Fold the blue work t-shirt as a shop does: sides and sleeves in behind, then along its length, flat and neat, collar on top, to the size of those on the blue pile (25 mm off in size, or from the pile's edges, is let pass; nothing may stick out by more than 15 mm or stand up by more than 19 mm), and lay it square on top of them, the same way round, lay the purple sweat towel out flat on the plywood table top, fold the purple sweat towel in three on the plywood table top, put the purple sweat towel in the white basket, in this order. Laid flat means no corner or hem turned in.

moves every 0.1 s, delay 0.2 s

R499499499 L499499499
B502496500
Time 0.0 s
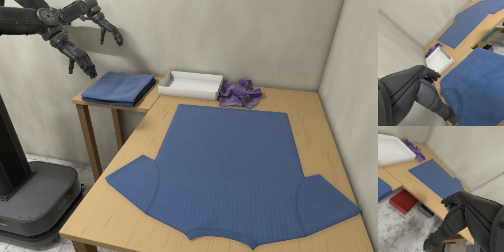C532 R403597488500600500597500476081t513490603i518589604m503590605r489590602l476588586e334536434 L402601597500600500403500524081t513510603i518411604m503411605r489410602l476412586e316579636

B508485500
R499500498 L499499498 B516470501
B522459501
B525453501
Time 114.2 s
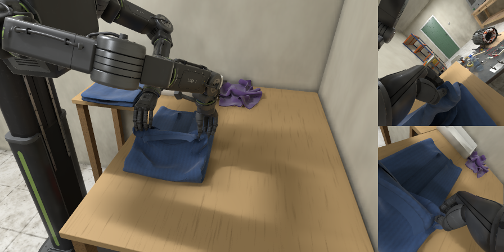C532 R511628433491593463522538590000t514537602i518550606m504549605r490543602l477544592e466548377 L460627444492593464522537590000t515461601i519448606m504450605r489455602l477454591e469572550

R497500490500503500500 L497500495500503500500 B500500510
R495499489499503500500 L496499494 B501499511
R495499488499503500500 L496499493500503500500 B501499512
R496499486500503500500 L497499491500503500500 B501499514
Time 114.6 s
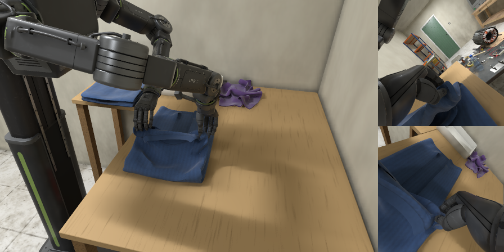C532 R511628433491593464522537590000t514537602i518550606m504549605r490543602l477544592e468547376 L461627444492593464522537590000t515461601i519448606m504450605r489455602l477454591e467572550

R496499485500504500500 L497500491500504500500 B501499515
R495499485500504500500 L496500491500504500500 B501499516
R495500483500504500500 L496499491500504500500 B501499517
R494500483500504500500e495495486 L496499491500504499500 B501499518
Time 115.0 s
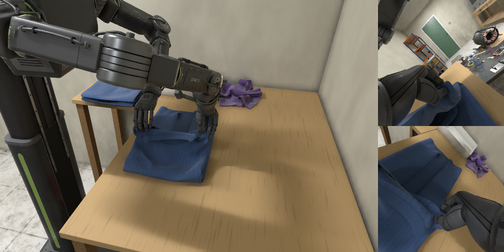C532 R511628433492593463522538590000t514537602i518550606m504549605r490543602l477544592e470546375 L461627444492593463521538590000t515461601i519448606m504450605r489455602l477454591e466573550

R494499481500505500500 L496499490500505499500 B501498519
R494499480500505500500 L495499489500505500500 B501498520
R494499479500505500500 L495499488500505500500 B501499520
R493500479500505500500 L495499488500505500500 B501499521
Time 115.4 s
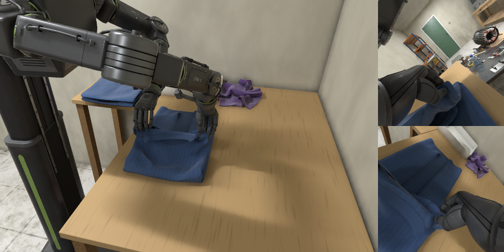C532 R511628433492593463521538590000t514537602i518550606m504549605r490543602l477544592e473545374 L461627444492593463521538590000t515461601i519448606m504450605r489455602l477454591e463574550

R493499479500506501500 L496499489500506500500 B501498522
R493499478499506501500 L495499488500506500500 B501498523
R493499477500506500500 L495499487500506500500 B502499523
R493499477500506500500 L495500487500506500500 B502499524
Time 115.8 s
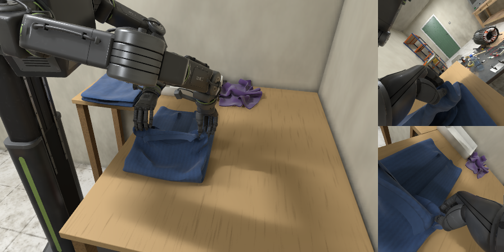C532 R511628433492593463521537590000t514537602i518550606m504549605r490543602l477544592e476544372 L461627444492593463521538590000t515461601i519448606m504450605r489455602l477454591e460575550

R493500477500506500500e492494481 L495500488500506500500 B501498525
R493500476499506500500 L495500487500506500500 B501498525
R492499475499506500500 L494499486500506500500 B502498525
R492499475500506500500 L495499486500506499500 B502498525
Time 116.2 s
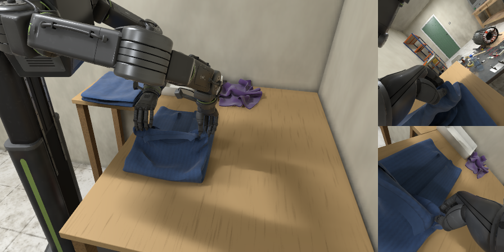C532 R512628434492593464521537590000t514537602i518550606m504549605r490543602l477544592e480543371 L461628444492593463521538590000t515461601i519448606m504450605r489455602l477454591e456577550

R493500475500506500500 L495499486500506499500 B501498525
R493500475500507500500 L495499487500506500500 B501498526
R492499475500507500500 L494499487500507500500 B502498526
R492499475500507501500 L495499487500507500500 B502499526
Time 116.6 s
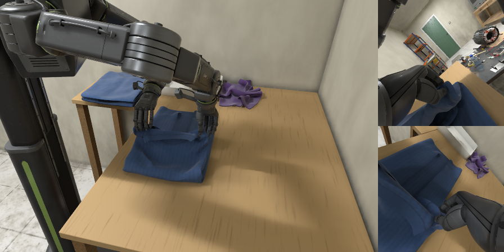C532 R511628433492593463521538590000t514537602i518550606m504549605r490543602l477544592e484541370 L461628444492593463521537590000t515461601i519448606m504450605r489455602l477454591e453578550

R493499475500506501500 L495500486500507500500 B501499525
R493499476499506500500e491495482 L495499487500506500500e510501486 B501498525
R492499476499506500500 L494499487500506500500e510500486 B501498525
R492499475499507500500 L495499487500506499500 B502498525
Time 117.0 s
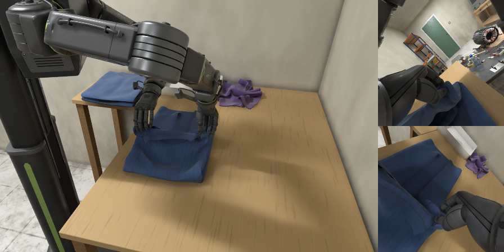C532 R512628434491593464521537590000t514537602i518550606m504549605r490543602l477544592e487540369 L461627444492593463521537590000t515461601i519448606m504450605r489455602l477454591e449580549

R492500476500506500500 L495500487500506500500 B502498525
R493500477500506500500 L495500487500506500500 B502498524
R493500477500506500500 L495500488500506500500 B501499524
R493499478500506500500 L495499488500506500500 B501499523
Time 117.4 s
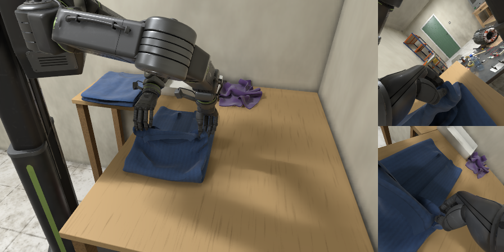C532 R511628433492593463521538590000t514537602i518550606m504549605r490542602l477544592e491539369 L461627444492593463521537590000t515461601i519448606m504450605r489455602l477454591e446580548

R493499479499506500500 L495499489500505500500 B501498523
R493499479499506500500 L495499489500505500500 B501498522
R494499479500505500500 L496499489500505500500 B501499521
R494499480500505500500 L496499489500505499500 B501499520
